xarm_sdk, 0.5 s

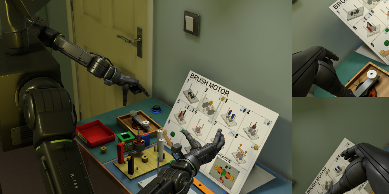R 506 -220 249, 43 89 16, 90 -43 1, 81, tips 13 -10 103, 18 89 104, 3 90 105, -11 90 102, -24 88 86. L 518 261 137, 24 -17 -96, -96 13 -26, 61, tips 13 11 103, 13 -89 104, 5 -37 63, -8 -34 55, -18 -32 51. Base. Camera -98 -1059 884, 40 80 -45, 90 -45 0
right.set_servo_cartesian([506.1, -220.0, 249.2, 2.6, -80.6, -118.2])
right.set_gripper_position(850)
right.move_thumb(12.5, -10.3, 103.3)
right.move_index(17.8, 89.0, 104.3)
right.move_middle(3.3, 89.6, 105.3)
right.move_ring(-10.6, 89.9, 102.2)
right.move_little(-23.6, 87.9, 85.8)
left.set_servo_cartesian([517.6, 260.9, 137.4, -164.8, -7.4, -99.5])
left.set_gripper_position(641)
left.move_thumb(12.7, 10.6, 103.2)
left.move_index(13.1, -88.9, 103.9)
left.move_middle(5.1, -36.7, 62.6)
left.move_ring(-8.5, -34.0, 55.5)
left.move_little(-17.9, -32.2, 50.6)
base.move(0.0, 0.0, 0.0)

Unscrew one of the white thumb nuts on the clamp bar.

right.set_servo_cartesian([505.8, -219.7, 249.5, 2.9, -80.7, -118.5])
left.set_servo_cartesian([508.8, 291.0, 111.8, -179.5, -0.9, -78.8])
left.set_gripper_position(640)
left.move_thumb(12.6, 10.3, 103.3)
left.move_index(13.3, -89.0, 104.2)
left.move_middle(5.1, -36.7, 62.5)
left.move_ring(-8.5, -34.2, 55.4)
left.move_little(-17.7, -32.2, 50.5)
base.move(0.0, 0.1, 0.0)
